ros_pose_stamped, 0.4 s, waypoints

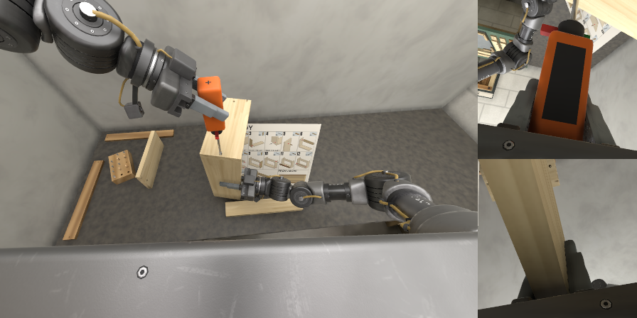R 394 46 166, 18 98 0, -98 18 0, 18. L 395 26 521, 7 -76 -65, 99 10 0, 42. Base. Camera 117 -2 764, 53 -2 -85, -3 -100 0
right_pose: {position: {x: 0.3942, y: 0.0463, z: 0.1659}, orientation: {x: -0.451, y: 0.543, z: 0.453, w: 0.545}}
right_gripper: {position: 0.0178}
left_pose: {position: {x: 0.3954, y: 0.0264, z: 0.5211}, orientation: {x: 0.608, y: 0.674, z: -0.284, w: 0.310}}
left_gripper: {position: 0.0417}
base: {forward: 0.0000, left: 0.0000, turn_left: 0.000}

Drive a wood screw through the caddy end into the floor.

right_pose: {position: {x: 0.3944, y: 0.0473, z: 0.1654}, orientation: {x: -0.453, y: 0.542, z: 0.457, w: 0.541}}
right_gripper: {position: 0.0002}
left_pose: {position: {x: 0.3966, y: 0.0261, z: 0.5098}, orientation: {x: 0.612, y: 0.670, z: -0.285, w: 0.306}}
left_gripper: {position: 0.0318}
base: {forward: -0.0001, left: 0.0000, turn_left: 0.000}
